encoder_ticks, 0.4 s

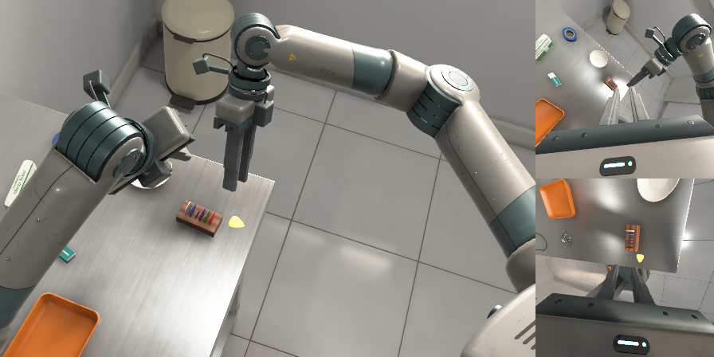R joints 82 23 -70 80 -73 100 35, 612 -55 141, -33 31 -89, 35 -84 -42, 30. L joints 91 36 -55 110 95 -90 -109, 596 78 328, 27 -49 -83, -14 -87 47, 22. Torso joints 672. Camera 121 345 1132, 39 -38 -84, -58 -81 10
2984,2311,1249,2954,1213,3189,2444,30,3078,2460,1417,3298,3124,1028,807,22,672

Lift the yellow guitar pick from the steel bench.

2984,2266,1111,3062,1036,3188,2527,30,3064,2530,1436,3406,3056,1060,863,22,671
